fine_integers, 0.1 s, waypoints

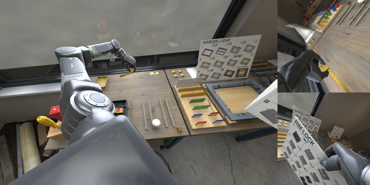R 541 -247 483, 0 0 -100, 95 31 0, 0, tips 16 43 123, 20 57 125, 4 50 125, -12 49 121, -27 51 109. L 389 607 75, 7 6 -100, -65 76 0, 8, tips 15 -31 124, 15 -63 125, 6 -45 62, -10 -43 56, -22 -42 51. Base. Head 52 49. Camera 75 64 560, 35 52 -78, 79 -61 -6
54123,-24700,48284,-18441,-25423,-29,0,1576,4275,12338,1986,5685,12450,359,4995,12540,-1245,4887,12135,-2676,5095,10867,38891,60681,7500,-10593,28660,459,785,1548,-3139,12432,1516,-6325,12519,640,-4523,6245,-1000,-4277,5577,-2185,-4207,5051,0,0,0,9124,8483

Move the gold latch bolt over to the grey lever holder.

54106,-24739,48371,-18412,-25448,-37,0,1009,7418,10530,1981,3718,11532,581,2969,11108,-1243,4925,12131,-2668,5093,10868,39056,59240,8489,-10375,28825,419,0,1734,-5141,11739,1845,-4347,11827,637,-4533,6250,-1013,-4304,5567,-2147,-4207,5043,-12,-2,-1,9093,8487
